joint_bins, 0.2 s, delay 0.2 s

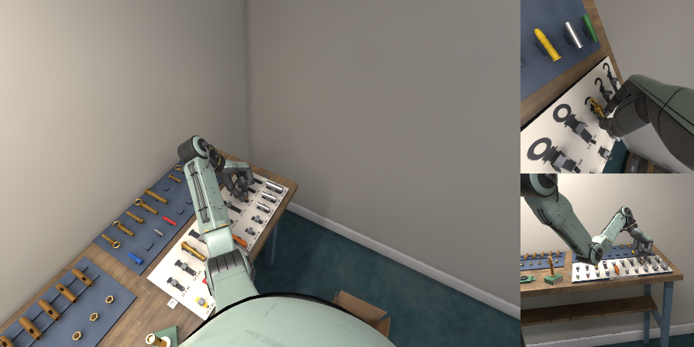R joints -36 31 83 -40 -112 20, 584 217 39, -32 -46 -83, 94 -24 -22, 0, tips 19 44 148, 22 67 151, 8 52 81, -14 49 72. Torso joints 625. Base. Camera 105 21 752, 63 18 -76, 27 -96 0

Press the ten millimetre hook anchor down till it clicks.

117 115 139 103 144 145 0 128 128 128 128 128 128 128 129 127 128 129 127 128 128 128 128
